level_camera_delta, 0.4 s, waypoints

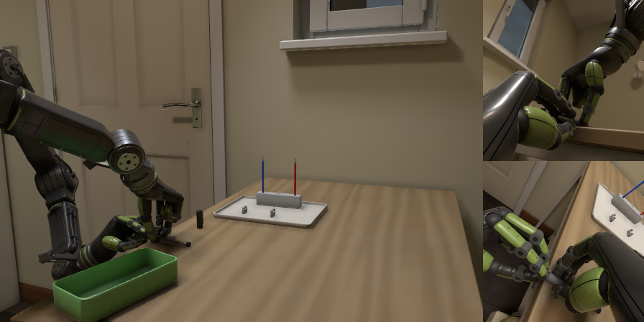R -183 303 858, 0 100 1, 43 -1 90, 6, tips 16 36 124, 24 57 124, 7 56 125, -10 43 56, -22 42 51. L -216 313 873, 88 0 -48, -24 86 -44, 0, tips 16 -39 124, 24 -54 126, 6 -54 125, -10 -41 57, -22 -41 52. Base. Camera 317, 0 17 99, 100 2 0

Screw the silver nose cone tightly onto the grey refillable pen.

R498511499500500501494t503530487i497487495m498486493r500500500l500500500 L501501501577501458500t500497499i499505498m501501499r500499502l500500501
